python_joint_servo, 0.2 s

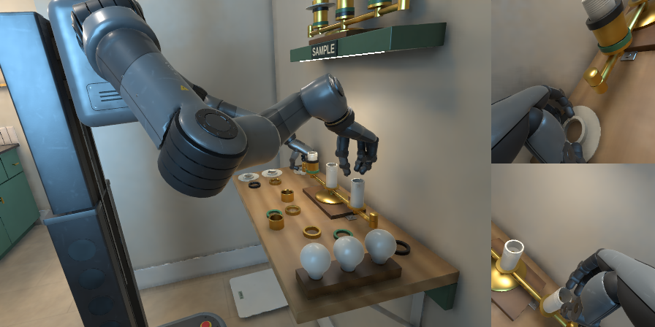R joints 16 53 -34 116 26 -67 48, 562 -231 161, -1 0 -100, 100 5 -1, 21, tips 17 28 124, 25 66 125, 6 65 125, -13 40 67. L joints 38 39 -58 71 58 -32 -1, 648 175 3, 1 0 -100, -80 59 -1, 24, tips 17 -19 107, 26 -73 109, 6 -44 72, -13 -40 63. Torso joints 777. Base. Camera 124 -769 421, 26 91 -33, 95 -31 -9
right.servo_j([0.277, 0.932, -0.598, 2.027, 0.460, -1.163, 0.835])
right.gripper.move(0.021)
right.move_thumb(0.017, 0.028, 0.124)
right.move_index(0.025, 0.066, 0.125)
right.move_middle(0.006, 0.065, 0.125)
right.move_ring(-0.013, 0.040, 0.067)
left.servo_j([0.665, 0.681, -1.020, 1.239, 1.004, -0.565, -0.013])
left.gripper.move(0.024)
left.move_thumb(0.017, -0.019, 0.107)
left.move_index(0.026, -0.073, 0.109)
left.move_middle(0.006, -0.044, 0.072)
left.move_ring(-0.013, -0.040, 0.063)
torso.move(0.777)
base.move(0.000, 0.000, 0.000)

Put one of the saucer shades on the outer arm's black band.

right.servo_j([0.276, 0.933, -0.598, 2.029, 0.459, -1.164, 0.836])
right.gripper.move(0.020)
right.move_middle(0.006, 0.065, 0.124)
left.servo_j([0.661, 0.718, -1.001, 1.310, 0.985, -0.600, 0.022])
left.gripper.move(0.009)
left.move_thumb(0.018, -0.024, 0.106)
left.move_index(0.026, -0.067, 0.107)
left.move_middle(0.006, -0.044, 0.070)
left.move_ring(-0.013, -0.040, 0.061)
